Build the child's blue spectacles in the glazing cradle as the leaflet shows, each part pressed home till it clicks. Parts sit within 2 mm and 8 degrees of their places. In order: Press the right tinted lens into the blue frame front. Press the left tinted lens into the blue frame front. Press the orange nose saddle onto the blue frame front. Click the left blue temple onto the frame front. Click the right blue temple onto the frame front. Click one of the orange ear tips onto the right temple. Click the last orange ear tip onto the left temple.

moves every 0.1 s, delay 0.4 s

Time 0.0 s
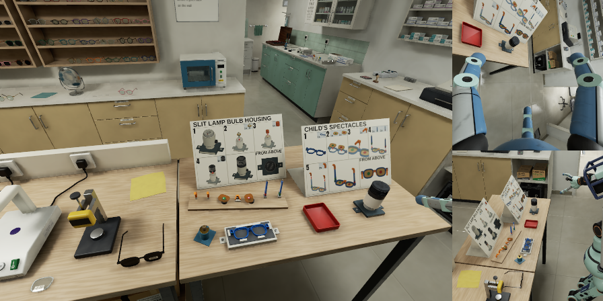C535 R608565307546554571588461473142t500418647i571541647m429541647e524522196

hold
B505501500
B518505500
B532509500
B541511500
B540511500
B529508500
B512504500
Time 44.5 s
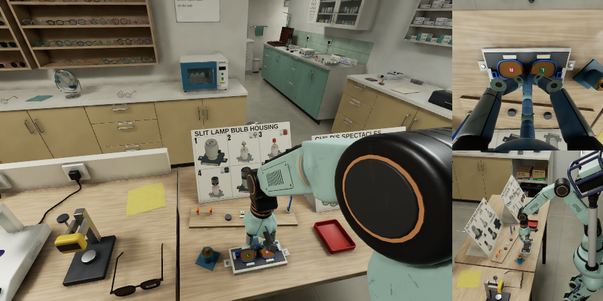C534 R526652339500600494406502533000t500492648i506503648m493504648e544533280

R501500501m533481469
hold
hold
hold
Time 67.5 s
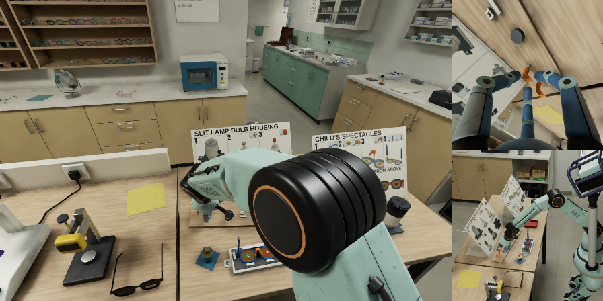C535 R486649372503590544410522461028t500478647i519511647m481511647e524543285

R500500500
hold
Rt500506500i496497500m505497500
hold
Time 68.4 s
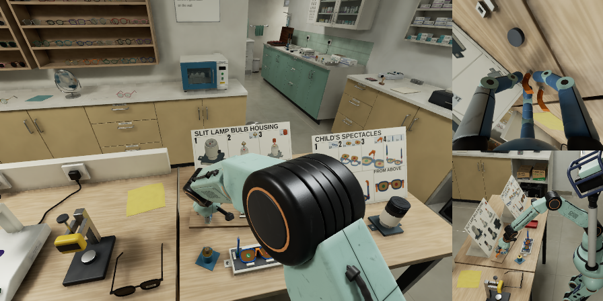C535 R487654375503590544411522461019t500483647i516509647m485509647e523547289

Rt500500499i495497500m501499499
Ri495497500m501499499
Ri496498500
Rt500505498i495497497m507496497
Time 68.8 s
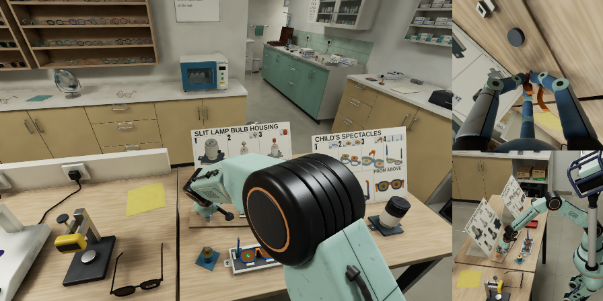C535 R487654375503590544411522461008t500488648i511506647m489507648e523547289

Rt500513494i487492490m517490490
Rt500520488i478488482m525485481
Rt500521487i477487481m526484479
Rm525484480
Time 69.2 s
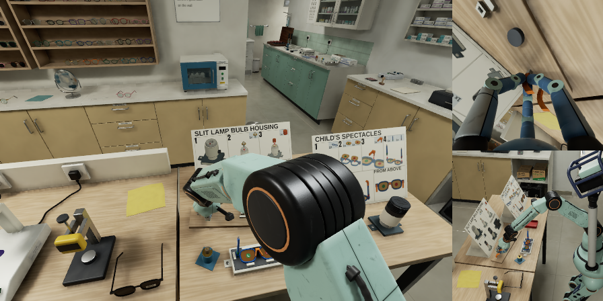C535 R487654375503590544411522461005t500487647i506503647m490506647e523547289

Ri479488483
hold
hold
R500493500
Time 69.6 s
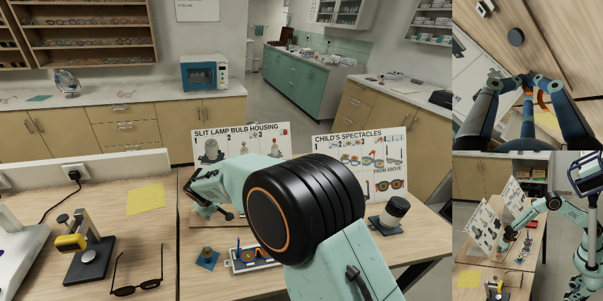C535 R487654375503590544411522461000t500490646i504502645m493506646e523547289

R500485499
R503479497500499501500
R508476495499498501500
R516473491499496503500
R523472486498495505500
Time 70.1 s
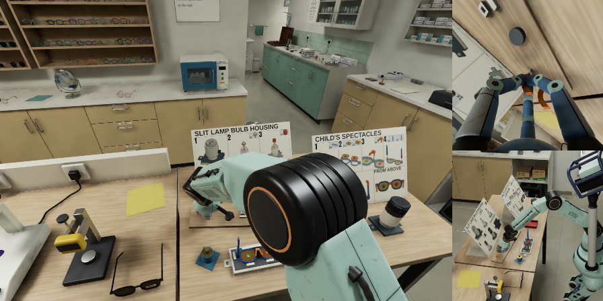C535 R487652375503590544411522461000t500490646i504502645m493506646e523547288

R530472481498494505500m524483480
R535473478498494505500
R537476477497495503500
R538479476498495501500
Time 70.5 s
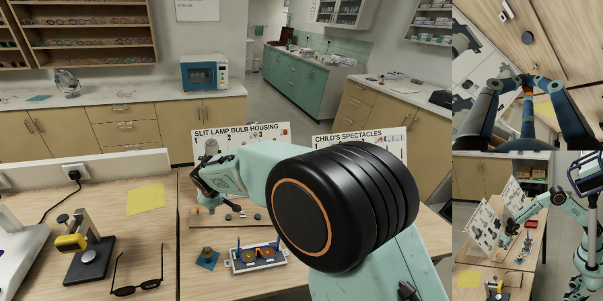C535 R492641372498590543412518457000t500490646i504502645m493506646e528539283

R538481475499497498500
R539483475499498496500
R539486474499498495500
R539489474499499495500i480489484m524482480
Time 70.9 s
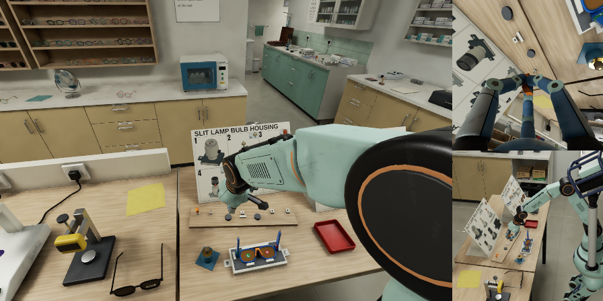C535 R507630362489591540415512449000t500490646i504502645m492506646e540527271

R539494476499498496500
R536499478499498498500
R529504482499498499500
R521508487499498499500
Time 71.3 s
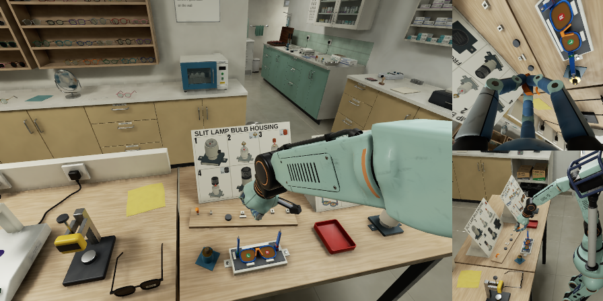C535 R524623351492592539418516446000t500490646i504502645m492506646e549520258

R512512492
R506512497499499500500
R503508499
hold
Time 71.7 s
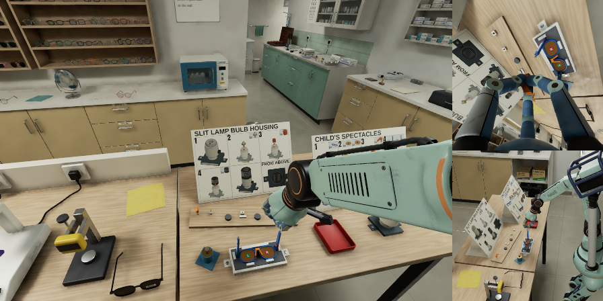C534 R538623342493592539420517443000t500490646i504502645m492505646e553516248

Rm524481479
hold
hold
R501501498
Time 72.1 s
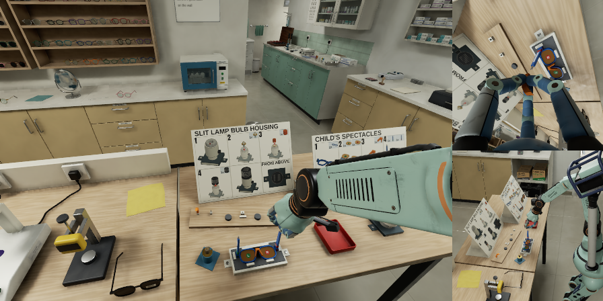C535 R541627340492592538421517442000t500490646i504502645m492505646e554516248

R503502496501499500500
R504502496502499500500
R503503497i481490485
R501505500
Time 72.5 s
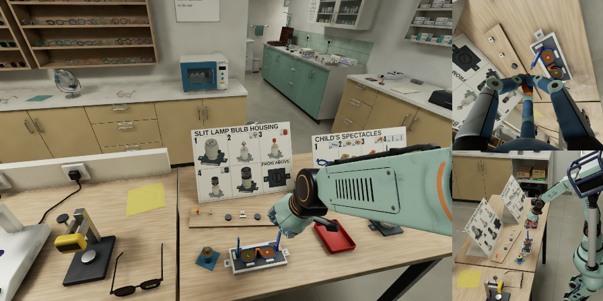C535 R541627340492592538421517442000t500490646i504502645m492505646e554516248

R500506500
R499506500
R500505500
R500504500
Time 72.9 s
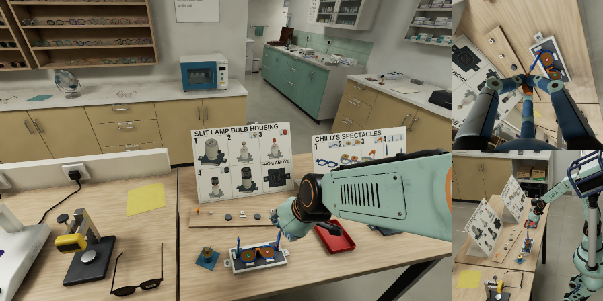C534 R542629339492592539421518441000t500490646i504502645m492505646e554516247

hold
hold
R500505500
R500508500
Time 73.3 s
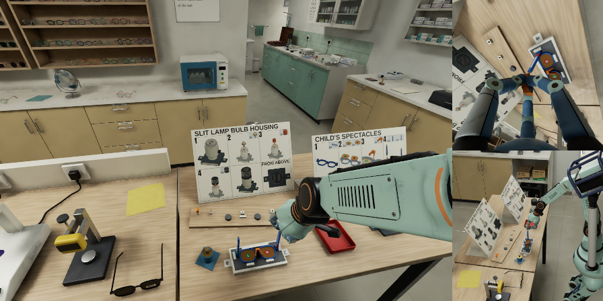C535 R542631339492592539421518441000t500490646i504502645m492505646e554517249

R500509500t500521487i482490486m524480478
R500509500
hold
hold
